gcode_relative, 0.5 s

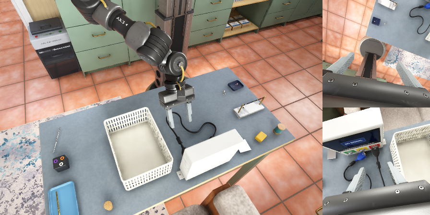R 558 -424 155, 48 -6 -87, -13 -99 0, 58. L 317 -13 465, 0 0 -100, 0 -100 0, 110. Camera 838 -693 730, -51 33 -80, 52 85 3

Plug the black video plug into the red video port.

M2
